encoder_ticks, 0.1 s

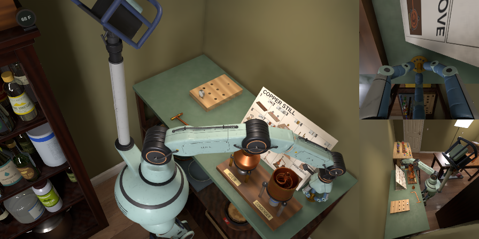R joints 41 66 48 3 63 -12, 514 -449 889, 0 0 -100, 86 -50 0, 22, tips 0 -20 146, 17 9 147, -15 9 147. Torso joints 318. Base. Camera -357 -644 2157, 38 54 -75, 82 -57 0
2511,2797,2595,2084,2762,1913,22,0,-20,146,17,9,147,-15,9,147,318,0,0,2048

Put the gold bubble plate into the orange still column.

2511,2797,2596,2084,2762,1913,13,0,-16,147,13,7,147,-10,6,147,318,0,0,2048
